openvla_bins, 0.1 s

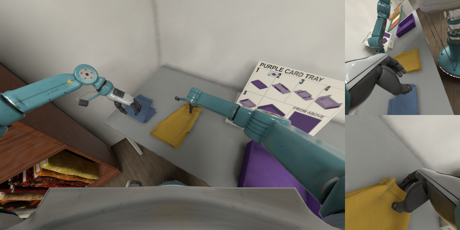R 131 -44 745, -2 61 79, 46 -70 55, 50, tips 15 14 124, 22 79 125, 4 79 125. L -203 -13 555, 0 57 82, -100 -3 1, 35, tips 15 -22 125, 21 -72 126, 4 -72 125. Base. Head 0 55. Camera 602, 0 -57 -82

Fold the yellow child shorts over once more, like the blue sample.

127 129 127 128 128 128 110 128 130 128 128 126 128 128 126 128 128 128 128 128 128 128 93 128 128 128 128 128 128 128 128 128 128 128 128 128 128
